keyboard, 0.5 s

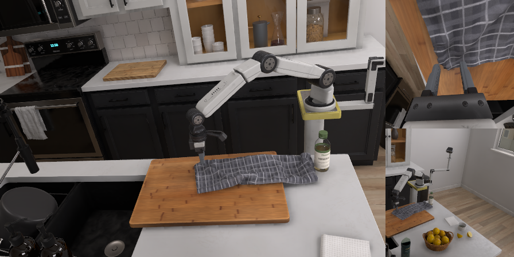R -79 748 1072, 0 100 0, -4 0 -100, 36. Camera 819, -8 49 87, 99 16 0

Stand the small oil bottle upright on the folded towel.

> d14 r15 w1 z12
